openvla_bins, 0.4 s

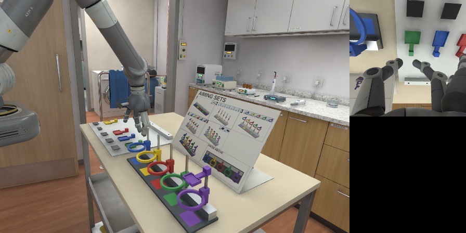R -152 60 961, 3 93 36, -54 -29 79, 24, tips 0 -25 176, 30 125 157, 0 23 178, -30 125 157. Base. Camera 431, 5 -96 -29

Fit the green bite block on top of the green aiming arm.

123 134 138 128 128 128 41 128 128 128 128 128 128 128 128 128 128 128 128 128 128 128
